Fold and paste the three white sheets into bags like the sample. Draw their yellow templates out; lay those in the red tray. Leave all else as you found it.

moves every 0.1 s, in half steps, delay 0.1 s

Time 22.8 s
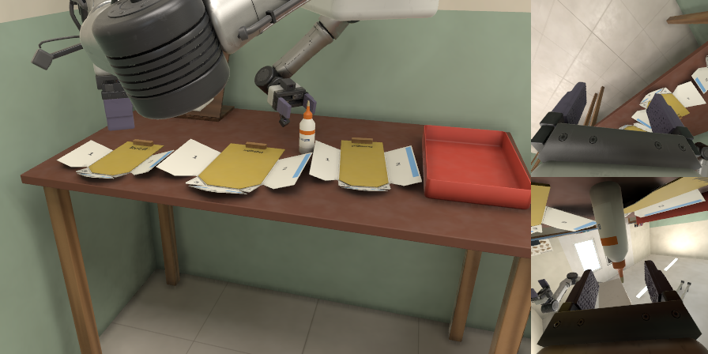C526 R525603566546521414588501548072e560534602 L441565435500600500473500596094e477523361

hold
hold
R506524487
R515548473501500498500
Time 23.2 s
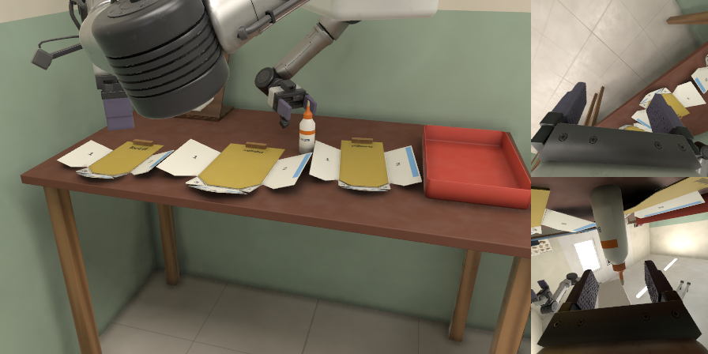C526 R525604565547521414588501548072e560535601 L441565435500600500473500596094e477523361

R519562461
R520562460
R516548469500500500500
R511530478
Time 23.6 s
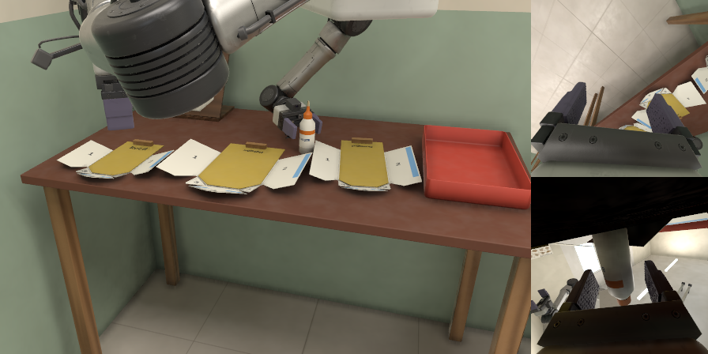C526 R530617557547521414588500548072e559542596 L441565435500600500473500596094e477523361

R506514490
R503504497
hold
R499500502
R500500500500500500494
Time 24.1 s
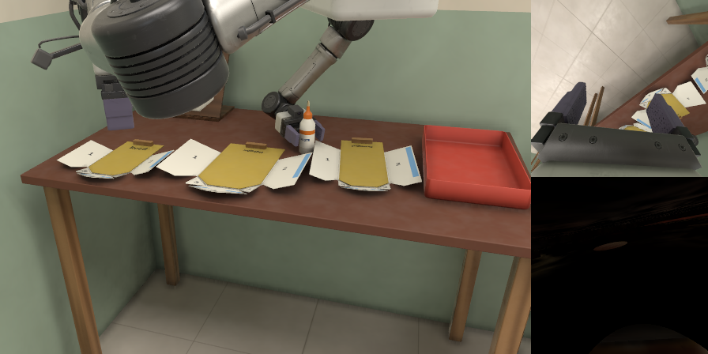C526 R531619555547521414588500548072e559545594 L441565435500600500473500596094e477523361

R500500500e502504494
hold
hold
R500500500500500500494
hold
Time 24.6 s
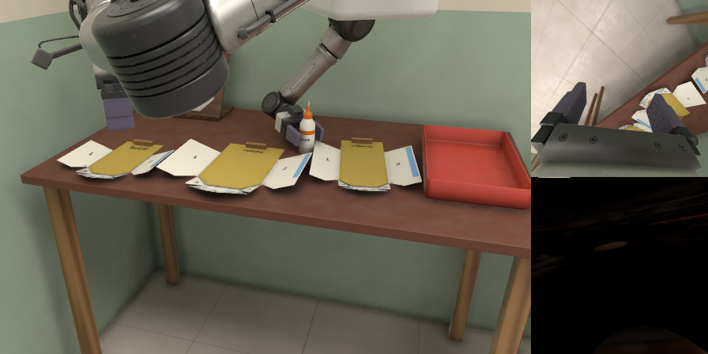C526 R531619555547521414588500548066e560546593 L441565435500600500473500596094e477523361

R500500500500500500494
hold
R500500500500500500494
hold
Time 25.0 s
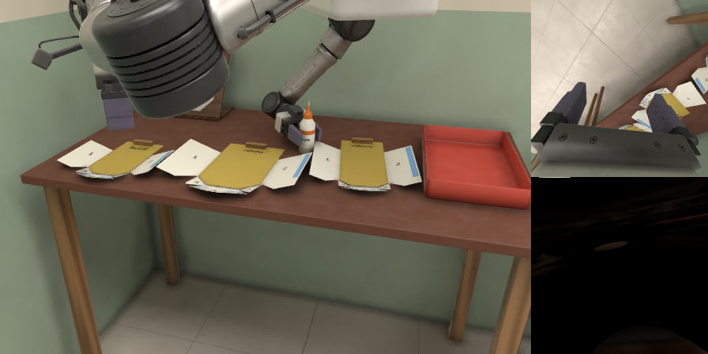C526 R531619555547521414588500548053e559546593 L441565435500600500473500596094e477523361

R500500500500500500494
hold
R500500500500500500494
hold
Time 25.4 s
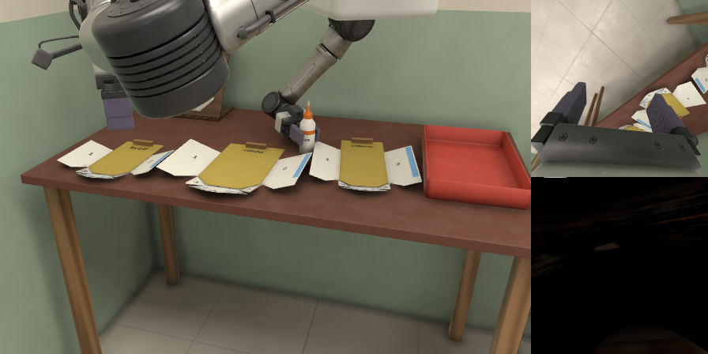C526 R531619555547521414588500548042e559546593 L441565435500600500473500596094e477523361

hold
hold
R496474499 L491510511501504498500
R487448494500500503500 L479522522501508498500
R454438483496500517500 L468536538503514497500
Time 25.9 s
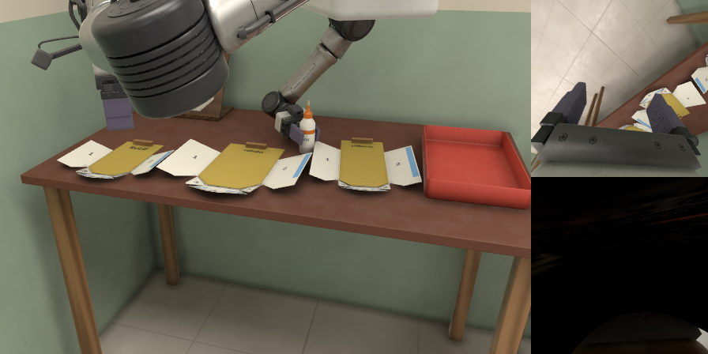C526 R530618555547521414588500548041e560545594 L441565435501600500475500597094e476524362

R420444467489498535500 L459546546504522498500
R399462455483496551500 L455550548503526500500
R395480454483496561500 L456550549502526501500
R398490457482494568500 L461554550499524502500
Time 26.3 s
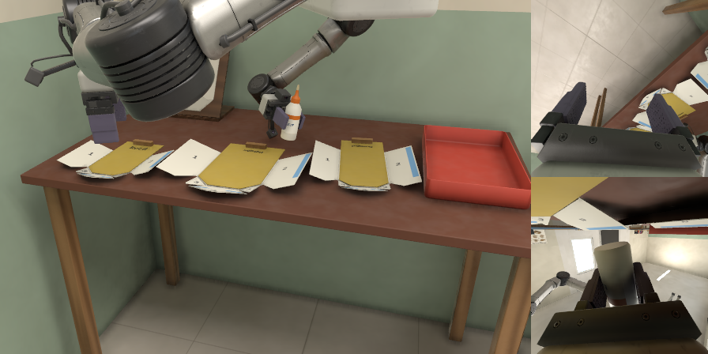C526 R516607549543526414584523549041e560543595 L433574444502600502488498599094e471527371

R402494458482492571500e470550470 L461554550499522502500
R404494459484488572500e466550469 L461552553499520504500
R406496460485486574500 L462550555499516504500
R407494462487486575500 L464548556497510503500
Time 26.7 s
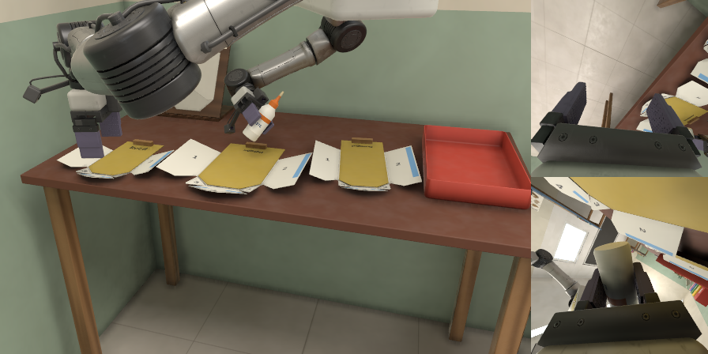C526 R498605541534533412563562548041e553553589 L425584453502600501503499600094e466531385

R409494463488484573500 L466542553499506502500
R410494464490480575500 L478534536
R409492466491478573500 L489526517
R409492466491476573500 L496514505
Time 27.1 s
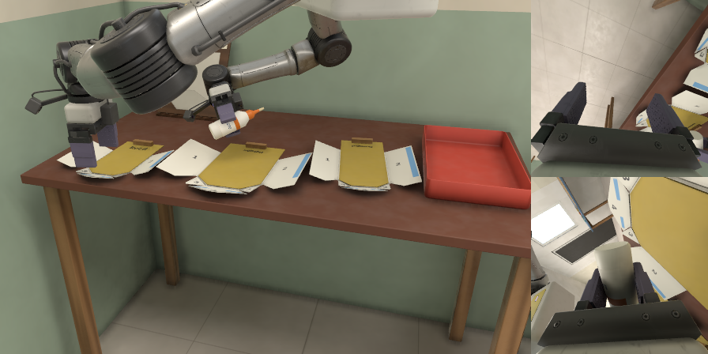C526 R476604532524542412508589544041e543562584 L418594465501600500510500599094e463534399

R409492466492474572500
R406492466492474572500e429532470 L500500500
R404490465491472570500
R403490463492470569500
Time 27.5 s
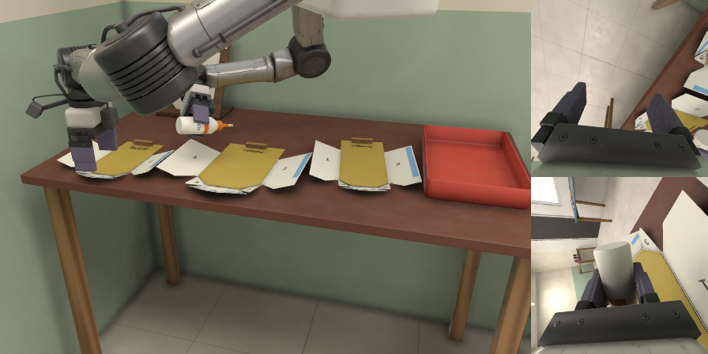C526 R459602525518546413460584537041e528569579 L417596466500600500510500599094e463535400

R402490465493470567500
R397488464493470565500
R397488461493470562500
R393488460493468559500
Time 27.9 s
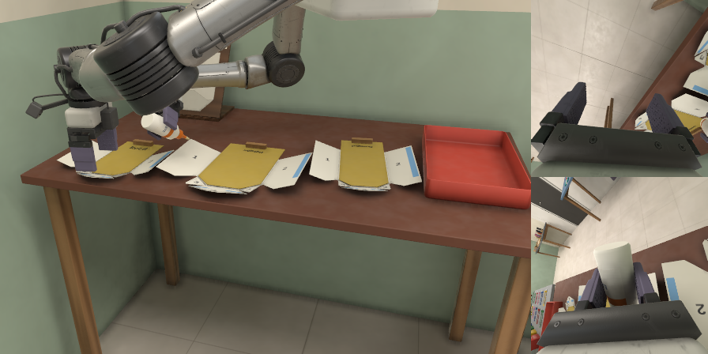C526 R438600518513548413419555518041e510573573 L417596466500600500510500599094e463535400

R391488459492470556500
R387486458492472550500
R387488458491472545500
R388494459492476538500
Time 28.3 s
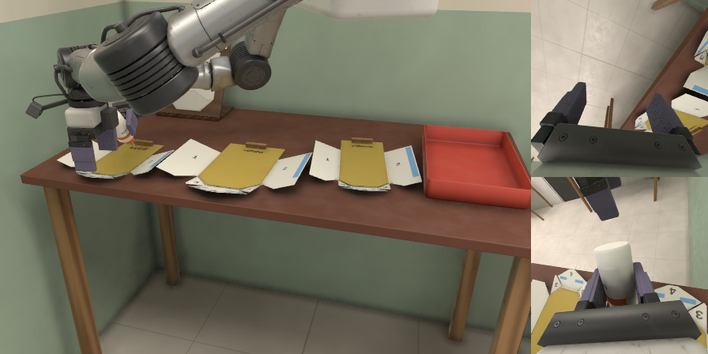C526 R413598508513548413401513493041e487572565 L417596466500600500510500599094e463535400

R394500461493480533500
R427512473496488520500
R463522485499496510500
R490520497500500503500
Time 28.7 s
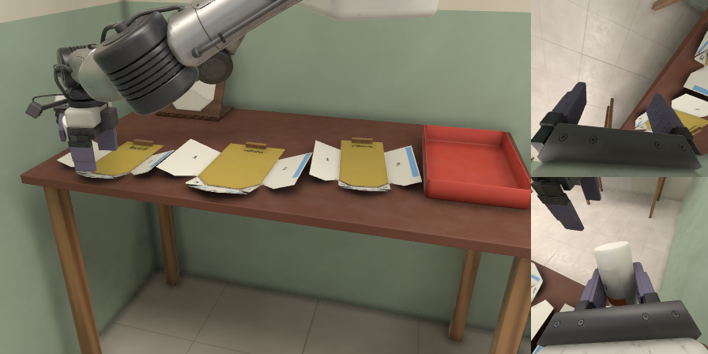C526 R392597500515546413403489477041e465564553 L417596466500600500510500599094e463535400

hold
hold
hold
R503522503
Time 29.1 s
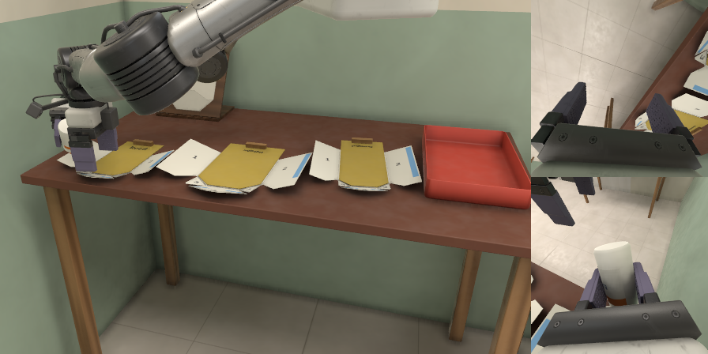C526 R390600499515546413403488477041e463563551 L417596466500600500510500599094e463535400

R503542503
R503550503
R502546501
R500538503
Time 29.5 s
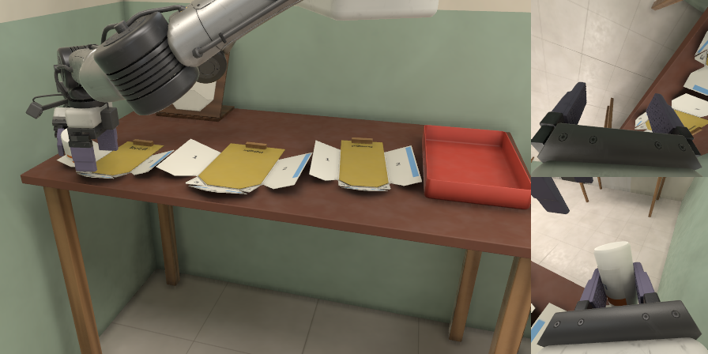C526 R391607500515546412403488477041e462563549 L417596466500600500510500599094e463535400

R502528501
R510514498
R519506495
R526502493
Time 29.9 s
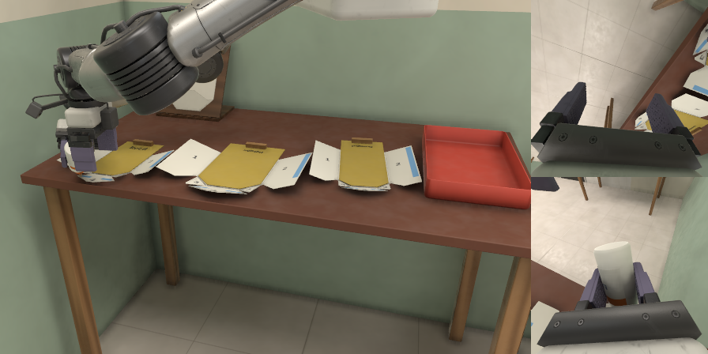C526 R391613500515546413403488477041e461563547 L417596466500600500510500599094e463535400

R528498492
R539486488
R548480486
R547496487
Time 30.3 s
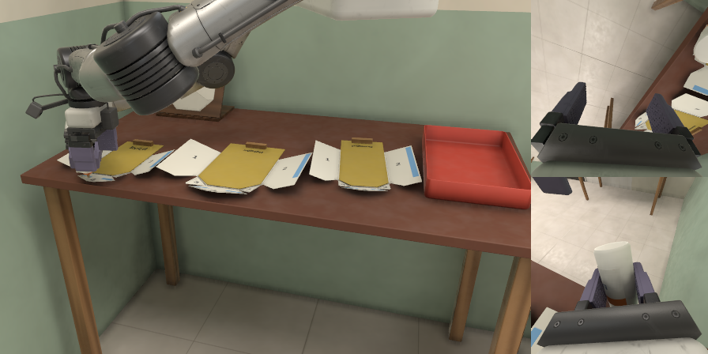C526 R396613498515547413403488478041e469567550 L417596466500600500510500599094e463535400

R535514490
R525514492 L498500499
R524504494
R526500493
